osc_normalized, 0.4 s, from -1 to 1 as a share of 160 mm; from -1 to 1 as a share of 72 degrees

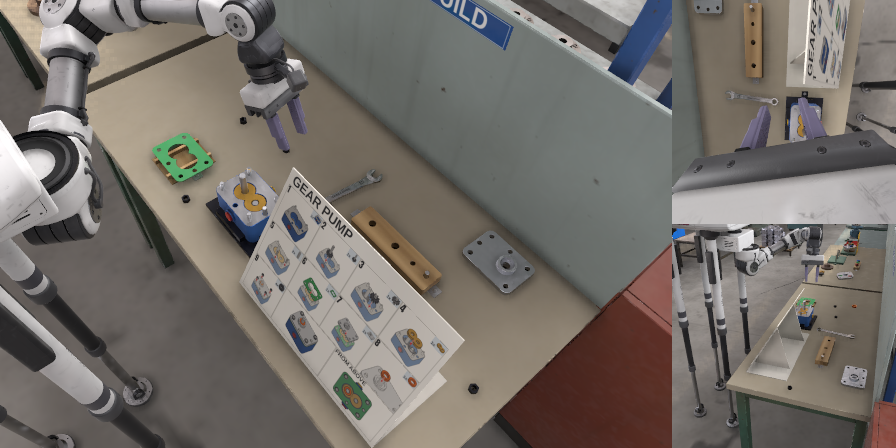R 629 -87 300, 8 -33 -94, -97 -25 0, 40. Base. Camera 247 -644 998, 38 42 -82, 77 -63 3

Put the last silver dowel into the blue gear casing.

[0.308, -0.471, -0.030, -0.022, -0.004, -0.002, 0.27, 0.000, 0.000, 0.000]
